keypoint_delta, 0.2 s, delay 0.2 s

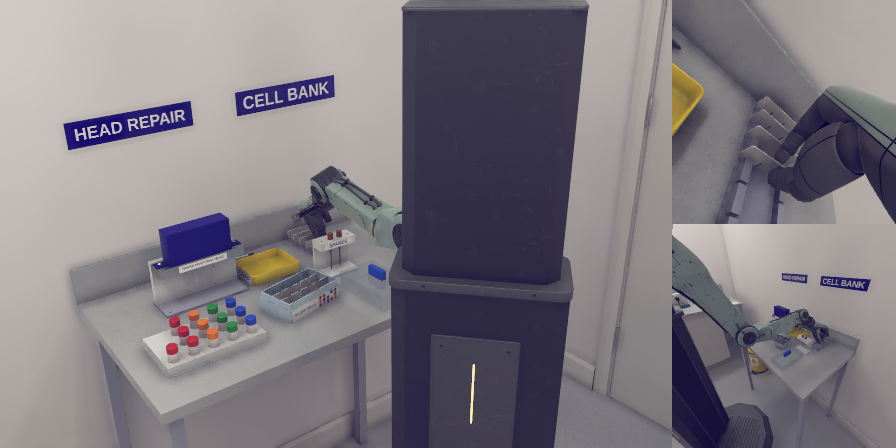R -72 783 1725, 17 95 25, -45 -15 88, 0, tips 19 43 149, 21 70 151, 8 52 89, -13 49 80. Base. Camera 821, -1 40 92, 100 4 0

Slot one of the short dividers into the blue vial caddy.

R500502500t500505500i501494500m500500500r500500500 B500500500
